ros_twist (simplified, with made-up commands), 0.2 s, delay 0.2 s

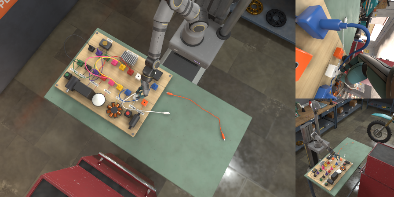R 572 -78 46, 59 -46 -66, 61 79 -1, 1, tips 15 29 104, 14 48 105, 6 38 52. Base. Camera 785 127 1159, -20 -12 -97, -54 84 0

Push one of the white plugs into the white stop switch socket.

twist: {linear: {x: -0.005, y: -0.005, z: -0.001}, angular: {x: 0.01, y: 0.00, z: 0.69}}
gripper: {position: 0.000}
thumb: {thumb_x: -0.031, thumb_y: 0.002, thumb_z: -0.001}
index: {index_x: -0.002, index_y: -0.007, index_z: -0.006}
middle: {middle_x: 0.000, middle_y: 0.000, middle_z: 0.000}
cmd_vel: {linear: {x: 0.000, y: 0.000}, angular: {z: 0.00}}
